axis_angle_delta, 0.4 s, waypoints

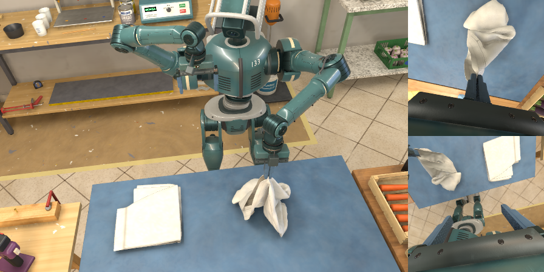R 309 -171 545, 0 0 -100, 0 -100 0, 110. L 537 47 317, 16 -7 -98, 0 100 -7, 3. Base. Camera 1270 -158 1289, -70 -1 -72, 6 100 -6

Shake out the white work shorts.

right position: 0.0 0.0 0.0
left position: -1.1 0.9 5.9; rotation: -0.26 -0.38 0.89 13.9; gripper: 0.4
base: 0.0 0.0 0.0
